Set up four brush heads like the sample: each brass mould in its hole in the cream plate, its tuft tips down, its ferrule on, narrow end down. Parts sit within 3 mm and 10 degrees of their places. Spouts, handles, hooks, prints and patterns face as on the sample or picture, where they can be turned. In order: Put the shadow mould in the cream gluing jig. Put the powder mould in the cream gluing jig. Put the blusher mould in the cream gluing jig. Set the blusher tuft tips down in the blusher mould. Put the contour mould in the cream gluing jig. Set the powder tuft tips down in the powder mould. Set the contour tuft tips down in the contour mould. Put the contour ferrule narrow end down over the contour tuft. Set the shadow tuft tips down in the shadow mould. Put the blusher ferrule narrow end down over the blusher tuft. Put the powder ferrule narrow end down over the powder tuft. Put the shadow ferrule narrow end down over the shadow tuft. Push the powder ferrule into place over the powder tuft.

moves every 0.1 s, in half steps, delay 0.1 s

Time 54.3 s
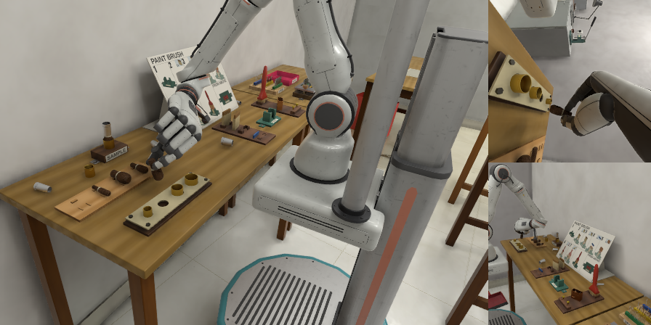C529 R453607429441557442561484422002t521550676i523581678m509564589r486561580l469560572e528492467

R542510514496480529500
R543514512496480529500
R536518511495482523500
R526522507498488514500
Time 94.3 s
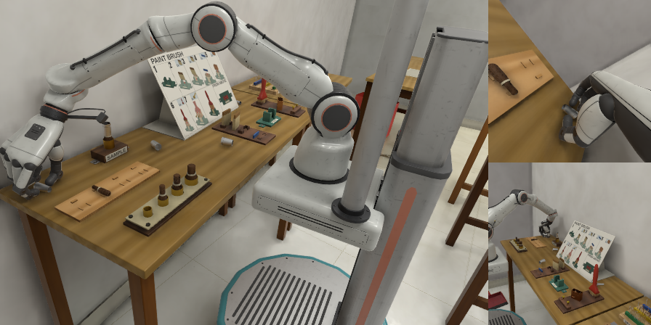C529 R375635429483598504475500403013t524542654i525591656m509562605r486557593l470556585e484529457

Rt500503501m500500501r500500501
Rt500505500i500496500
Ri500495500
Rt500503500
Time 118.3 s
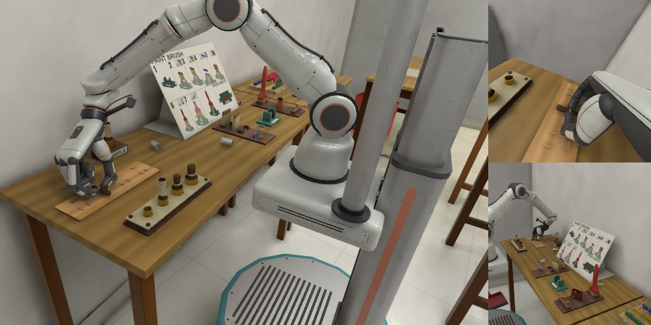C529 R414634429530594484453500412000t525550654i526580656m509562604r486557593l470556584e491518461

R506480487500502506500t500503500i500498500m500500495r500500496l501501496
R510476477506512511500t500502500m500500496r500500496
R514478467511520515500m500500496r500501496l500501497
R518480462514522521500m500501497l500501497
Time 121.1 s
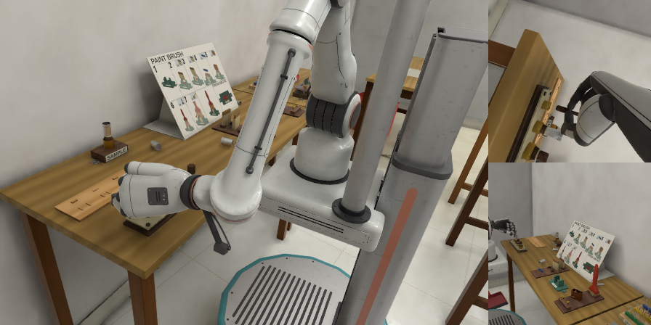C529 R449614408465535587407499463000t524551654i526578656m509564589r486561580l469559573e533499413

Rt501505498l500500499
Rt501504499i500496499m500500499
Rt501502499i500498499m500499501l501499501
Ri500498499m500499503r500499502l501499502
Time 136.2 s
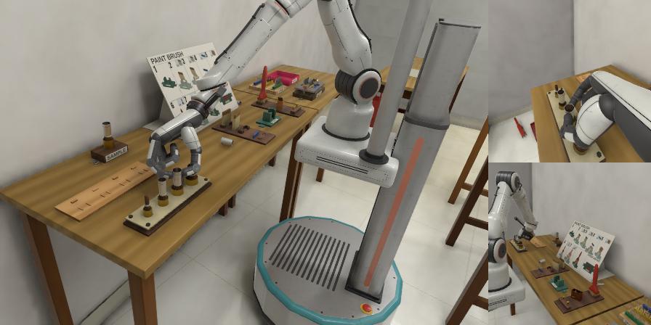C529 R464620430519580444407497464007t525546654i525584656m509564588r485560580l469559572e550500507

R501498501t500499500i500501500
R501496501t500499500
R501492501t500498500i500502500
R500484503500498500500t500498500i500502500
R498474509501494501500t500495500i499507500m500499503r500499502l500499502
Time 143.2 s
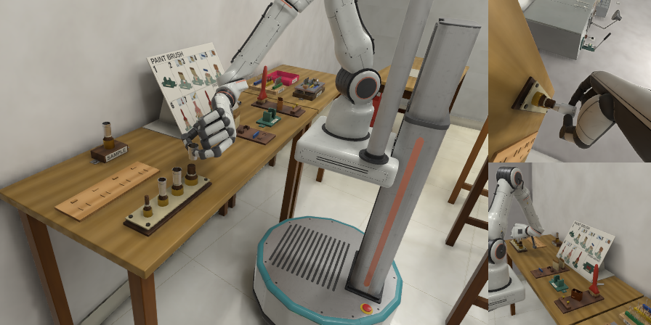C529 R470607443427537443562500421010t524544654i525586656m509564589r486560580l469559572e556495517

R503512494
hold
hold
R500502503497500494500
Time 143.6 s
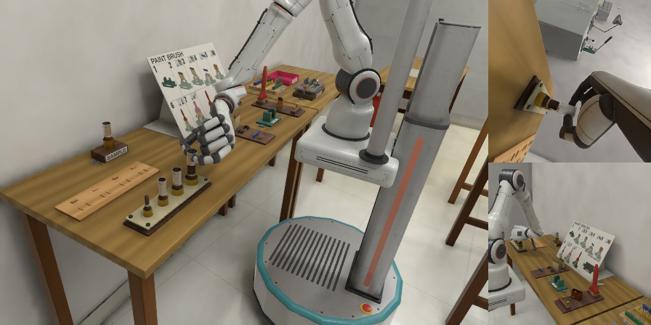C529 R469609441427535441563501422010t524544654i525586656m509564589r486560580l469559572e552498516

R499506501492500490500
R499508501495500493500
R500510500
R503514500
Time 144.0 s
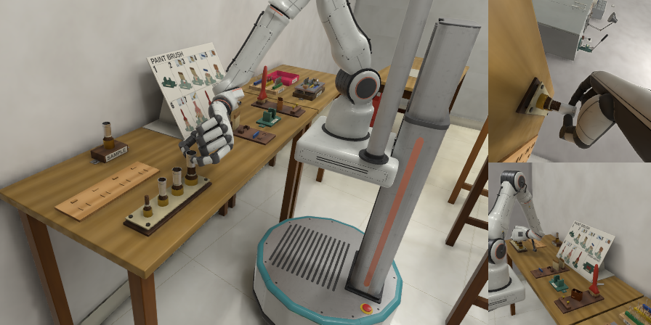C529 R469611441429537440563496422010t524544654i525586656m509564589r486560580l469559572e550499516

R504518501
R503522503
R501522501497500500500
R501518501
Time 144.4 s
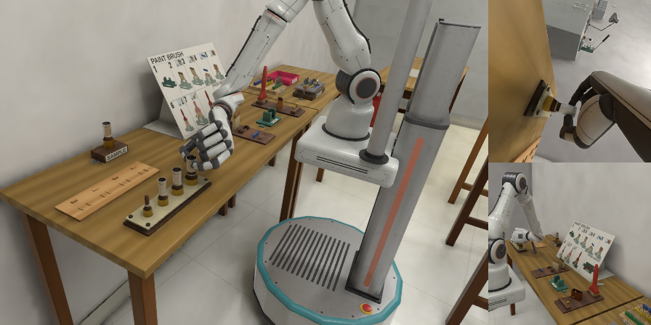C529 R469615441429536440563496422010t524544654i525586656m509564589r486560580l469559572e547501515

R503512503
hold
R501504501t503511496r499501499
hold
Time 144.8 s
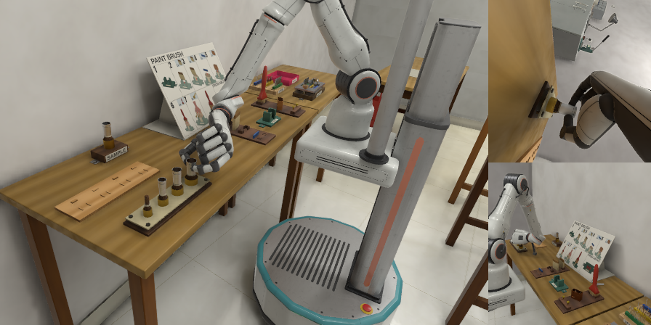C529 R469617441429536440563495423010t524544654i525586656m509564589r486560580l469559572e545503515

hold
R501500501t502509497i502490495
Rt501503499i501496498
R501498501t500499500i500501500
R503494503t500499500i500501500
R507488507t500498500i500502500
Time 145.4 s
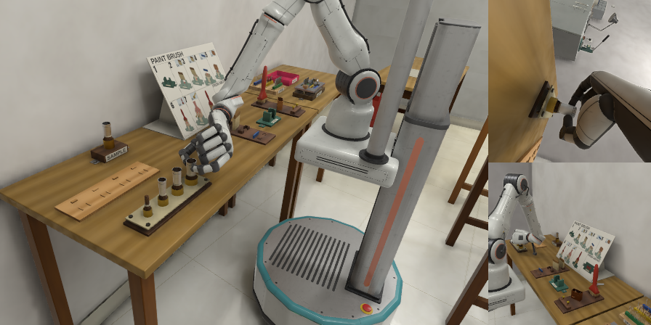C529 R469617442429536440563495423012t524542654i525587657m509564589r485561579l469560572e545503515

R511478512500502500500t500498500i500502500
R517470526500504497500t499495500i499507500m500499502r500499502l500499502
R521466543498508496500t499490501i498511499m500499508
R524466563495510493500t500493501m500497511r500497509l501497507
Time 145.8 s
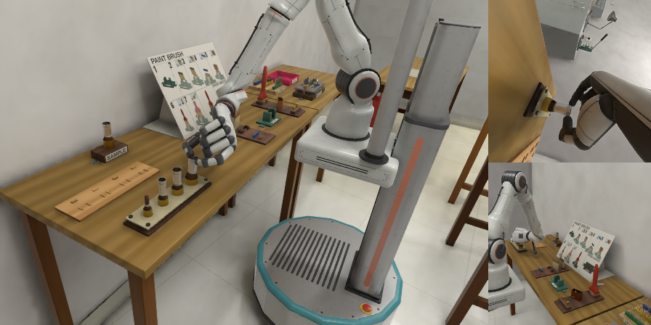C529 R472612446428537441561494421018t524539654i524593657m509563590r485560580l468559573e549499517

R525466577495512490500t500497500i499504500m500498511r500498506l501498504
R524468589495516487500t500501500m500500508l501498508
R523472597495516487500r500500503
R522474601495516487500l501499506
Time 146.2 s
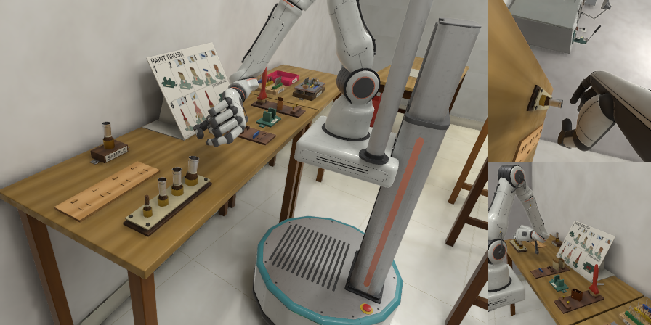C529 R477605464425541448552487416025t524534655i523599657m509562604r486558587l469556580e559493524

R518476602495516487500m500500501r500500503l501500503
R516476601494516486500r500500503
R516476601495516485500r500500503
R518474602495516485500r500500503
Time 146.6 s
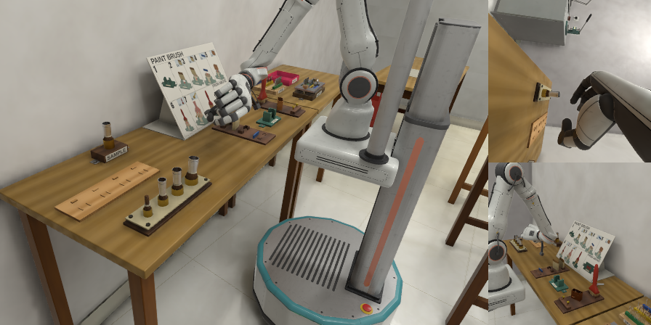C529 R480600486424546454540478411025t523534655i523599657m509562605r486558591l470556584e569489531

R516474601495516485500
R515476603494518483500
R514474604494518483500t500504500i500497500
R512476603495516482500t501506500i501495500
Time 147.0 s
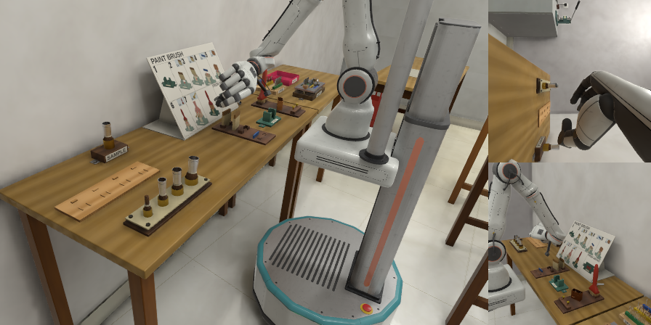C529 R484595509425553461526469409025t523534655i523599657m509562605r486557594l470556585e577487536

R515476603493514481500t500501500i500499500
R515476605493516481500t500503499i500497499m500500499r500500499l500500499
R514478604495516479500t500499500i500498500m500500501r500499500l501500500
R514480604495516479500t500501499i500497499m500500501
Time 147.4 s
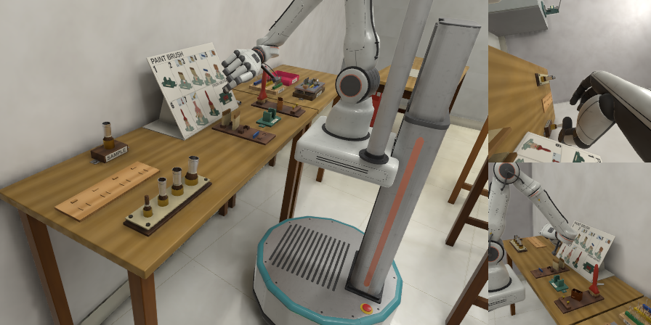C529 R487591532429561466511461409019t524539654i524595656m509562605r486557593l469556584e580487539

R514482604493514478500t501506498i501493498m500500497r500500497l501500498
R512482606495514476500t500501500i500499500m499500500r500501500l500499500
R514484604495516476500t501505499i501495499m500500498r500501498l500500498
R514486607493516475500t500498501i500503501m500500502r500500502l500500502
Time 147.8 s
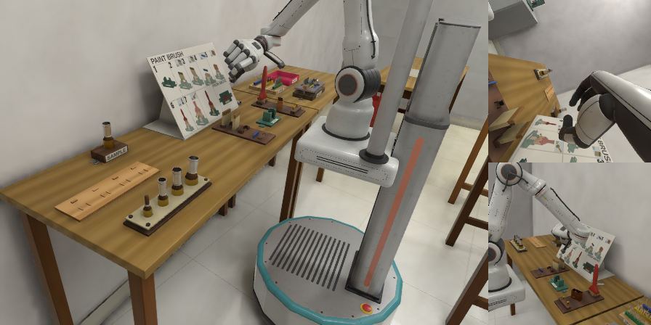C529 R490587554436571469494456411014t524541654i525591656m509562604r486557592l470555584e581488545

R515492608494516473500
R514496607494516473500i499503501
R514498604494514473500
R514504607496514472500
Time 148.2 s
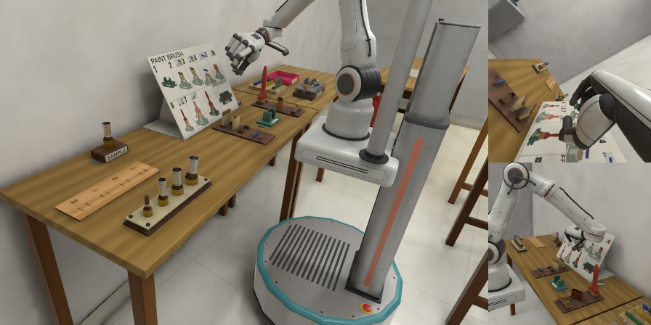C529 R494586577448580471476453415016t524540654i524593656m509562605r486557594l470555585e579491554

R514510607496516469500
R515518603496516469500
R515524603496516469500
R513532601496516469500
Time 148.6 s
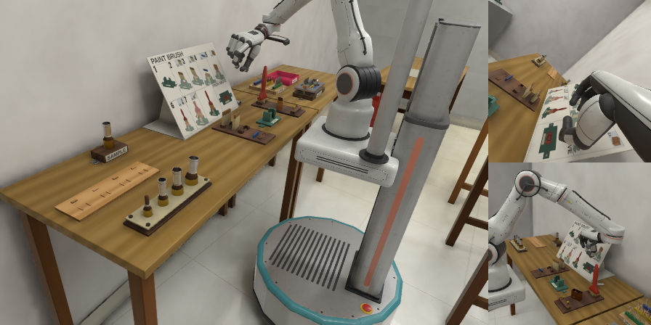C529 R498590600464589471457457421016t524540654i524593656m509562605r486557594l470555585e575498566

R513540596498516469500
R513548593498516469500
R511554589497516468500
R510564584498516466500
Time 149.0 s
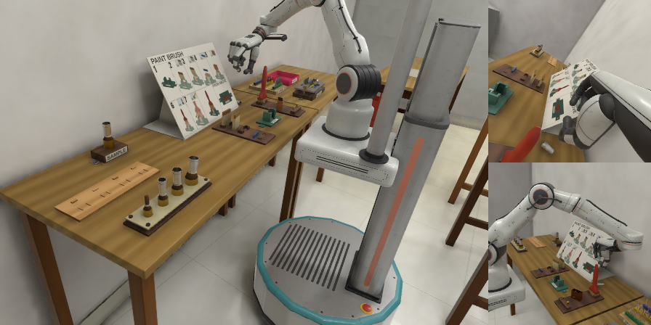C529 R501599621483594470439466428016t524540654i524593656m509562605r486557594l470555585e571509580

R508570575500514467500
R506570559500514470500
R501568544500512473500
R494562527502510477500
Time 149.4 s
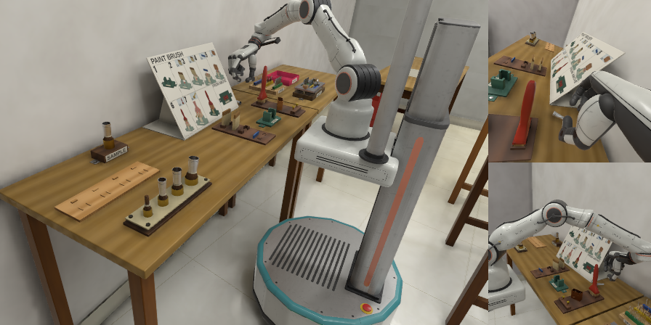C529 R504614636503595468425480437016t524540654i524593656m509562605r486557594l470555585e566526593

R488554508503508481500
R482544487503508481500
R477538471502508483500
R475532459502508486500
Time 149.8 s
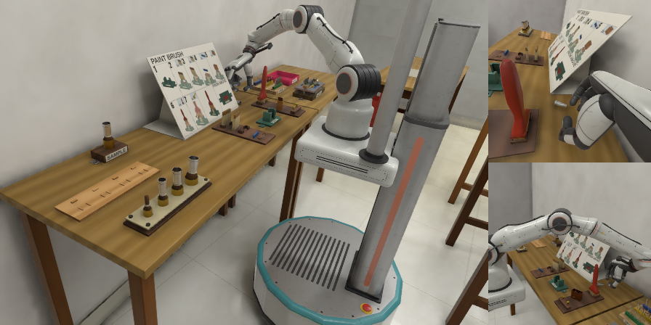C529 R502626637515593467419492442016t524540654i524593656m509562605r486557594l470555585e562535596

R479524451502508486500
R487516458
R494512473503502497500
R499506486
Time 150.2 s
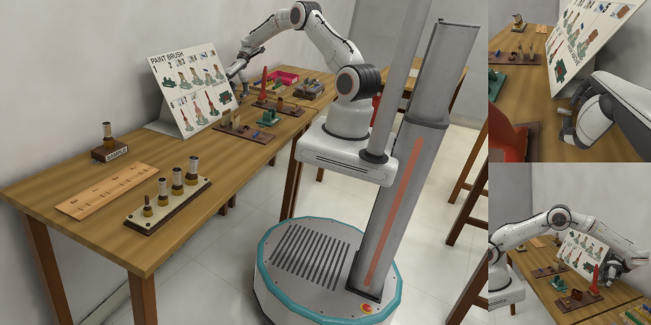C529 R498631628522592466416500445016t524540654i524593656m509562605r486557594l470555585e558531593

R500500494500500500500
R501498499
hold
hold
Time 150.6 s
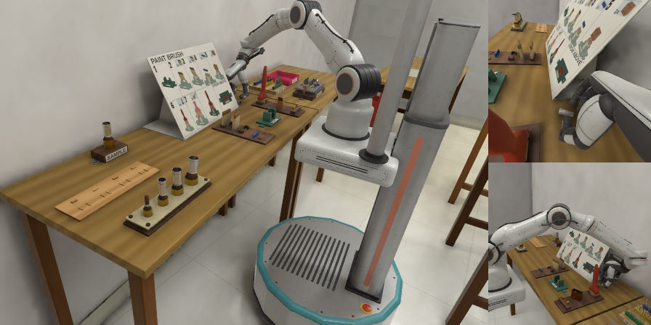C529 R498632627522592467416500445016t524540654i524593656m509562605r486557594l470555585e558530592

hold
R500498497
hold
R500498497
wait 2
R504502496
R508506491499502501500
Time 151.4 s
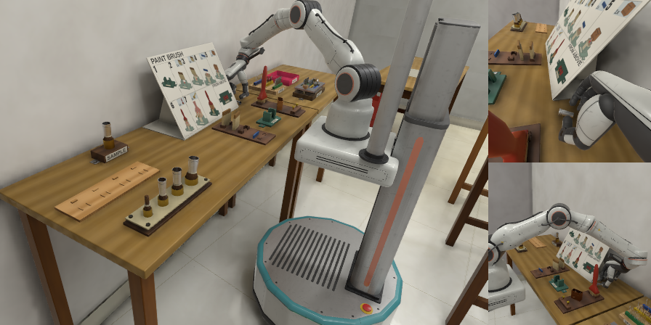C529 R498632627522592467416500445016t524540654i524593656m509562605r486557594l470555585e558530592

R509510490
R507512493t500505500i500497500
R503512494t500507500i500495500
R503510497500502500500i501495500
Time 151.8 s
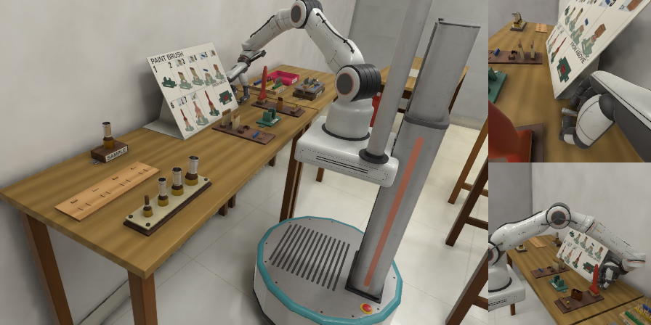C529 R499635625521591466416500446013t524542654i524592657m509562605r486557594l470555585e558530592

R501504499t500502500i501495500
Ri501495500
Rt500501500i500495500
Rt500502500i500495500
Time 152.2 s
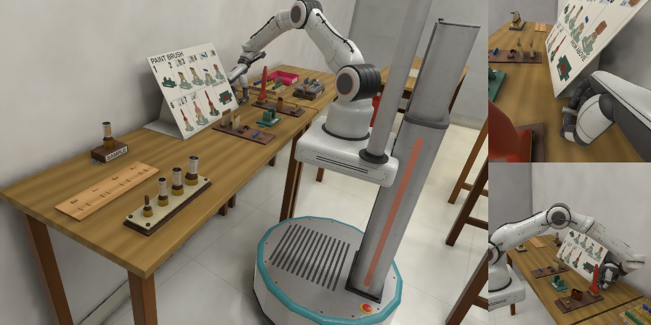C529 R499636625521591465415499447006t524546654i526586657m509562605r486557594l470555585e558530592

Rt500503500i500495500
Rt500504500i501495500
Rt500504500i501495500
R501500499t500500499i500499499l500500499
